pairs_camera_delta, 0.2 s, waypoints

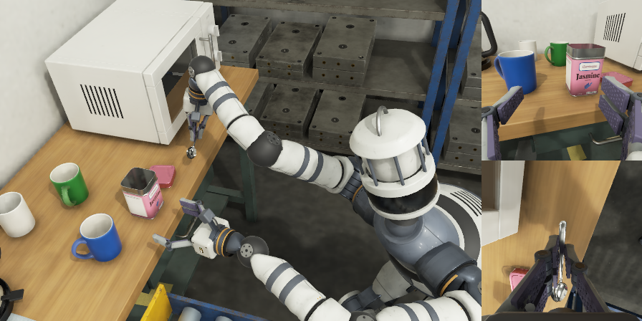R -130 -82 1371, -13 68 73, 99 15 3, 7. L -167 147 1118, -84 -22 50, 52 -61 60, 100. Camera 920, -8 -74 -67

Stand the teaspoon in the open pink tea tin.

R: position x=-34 y=-3 z=-59 rotation rx=+10.0 ry=-23.3 rz=-1.8 grip=-7 | L: position x=+0 y=+0 z=+0
